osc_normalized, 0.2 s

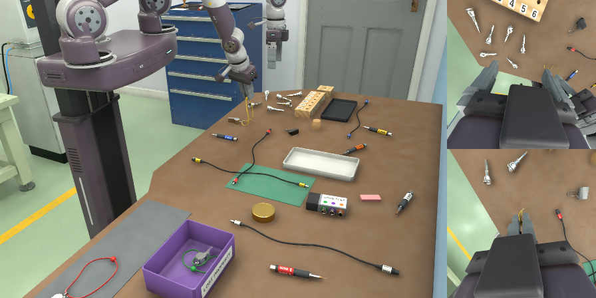R 363 239 114, 13 35 -93, 90 -44 -4, 10. L 427 380 198, 0 0 -100, 0 -100 0, 94. Base. Camera 706 -974 577, -31 82 -48, 94 32 -5

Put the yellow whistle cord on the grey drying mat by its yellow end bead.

[-0.149, -0.010, 0.119, -0.063, 0.055, -0.170, 1.00, 0.000, 0.000, 0.000, 0.000, 0.000, 0.000, -1.00, 0.000, 0.000, 0.000]
